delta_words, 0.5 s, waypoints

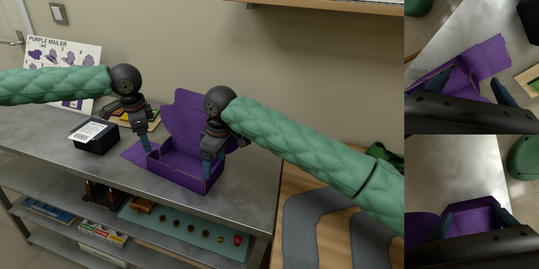R 59 485 536, 0 100 0, -48 0 -88, 90. L -161 462 627, 16 98 8, -29 -3 95, 91. Base. Camera 563, 3 57 82, 100 -5 0

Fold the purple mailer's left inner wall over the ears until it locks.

R right 1 down 15 tipaway 1 tipleft 1 open 1 L left 42 down 2 tipnear 2 cw 18 tipleft 4 open 12 B500500500
